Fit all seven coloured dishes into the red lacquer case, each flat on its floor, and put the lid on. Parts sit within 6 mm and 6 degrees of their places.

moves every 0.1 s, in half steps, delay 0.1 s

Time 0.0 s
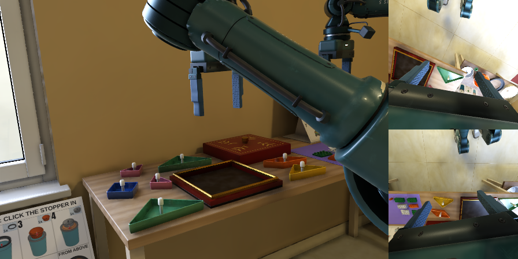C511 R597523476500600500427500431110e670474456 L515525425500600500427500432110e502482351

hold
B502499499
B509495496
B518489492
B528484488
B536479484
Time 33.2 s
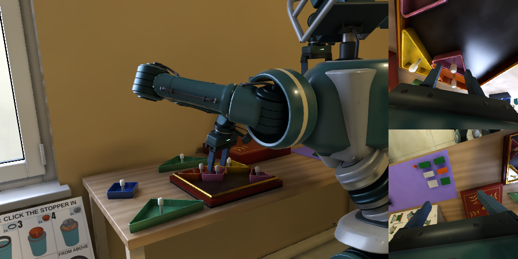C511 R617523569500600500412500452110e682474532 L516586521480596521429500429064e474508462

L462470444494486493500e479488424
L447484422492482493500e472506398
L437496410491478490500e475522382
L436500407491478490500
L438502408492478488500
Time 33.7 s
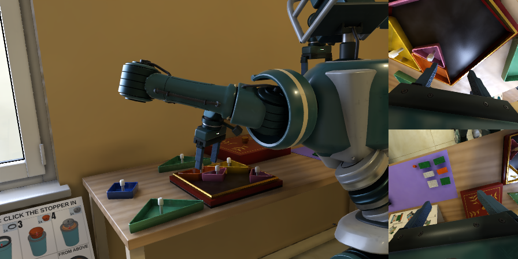C511 R617523569500600500412500452110e682474532 L504581504483598513441500419072e468510435

L436502407494478489500
L436502407494478489500
L436502407492478488500
L435502409492478488500
L437502410494478489500
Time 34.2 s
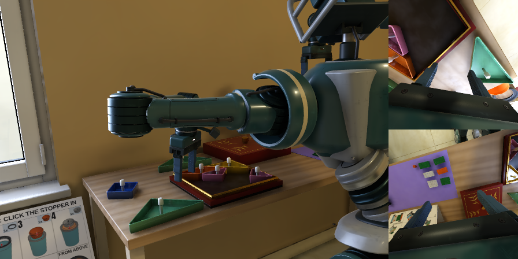C511 R617523569500600500412500452110e682474532 L487581480493600505458501409072e473526402

L441508416493480491500
L449516428495482491500e543550442
L466522452496488494500
L482524475499494497500
L492516493
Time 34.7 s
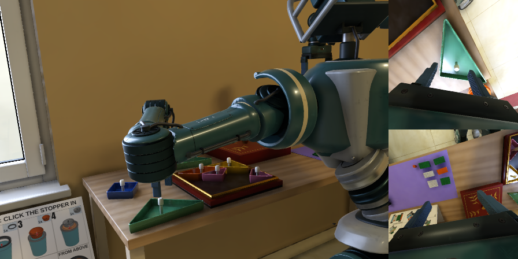C511 R617523569500600500412500452110e682474532 L475584463500600501471501404072e482537388

L496506498
hold
hold
L497514501497498501460
L496530500497498501460
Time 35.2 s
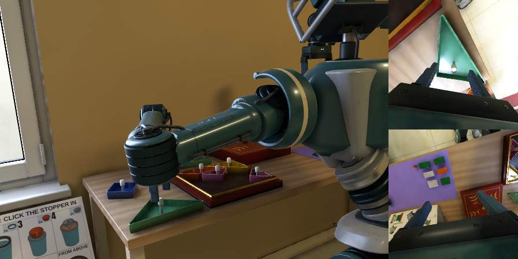C511 R617523569500600500412500452110e682474532 L474587463500600500472500404070e482537388

L496534500500500500460
L498526499500500500460
L498514499500500500460
L499504502500500500460
L500500500500500500466
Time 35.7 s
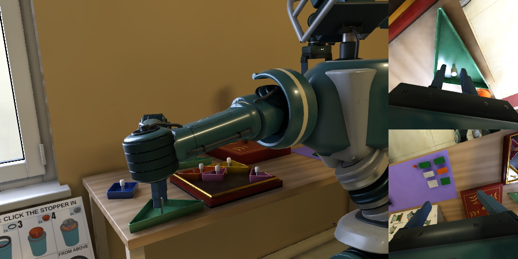C511 R617523569500600500412500452110e682474532 L473592463500600499473499404025e482536388

hold
hold
L500498500
L500488500
L500472500
L502448501
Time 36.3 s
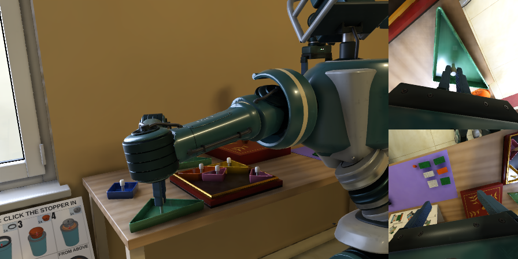C511 R617523569500600500412500452110e682474532 L473591463500600499473499404014e482536388

L507430505
L522430515
L543444528500502500500
L565464542
L582482553500502500500
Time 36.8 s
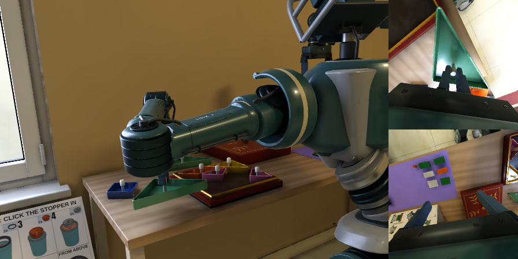C511 R617523569500600500412500452110e682474532 L480576467499600500472500404014e478531393

L591494558500502500500
L593498559
L593498559501502498500
L593498559e476436613
L592500561500502500500
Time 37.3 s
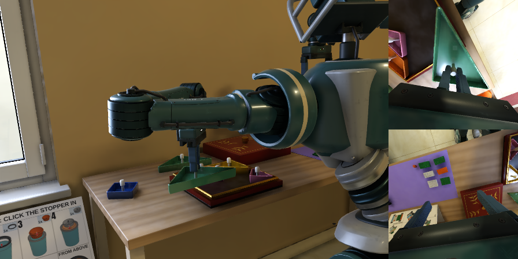C511 R617523569500600500412500452110e682474532 L503574481499600500471499404014e468517418

L590500560500502500500
L589500558501502498500
L583504555501502498500
L566516544501502498500e518476598
L544528529e515492569
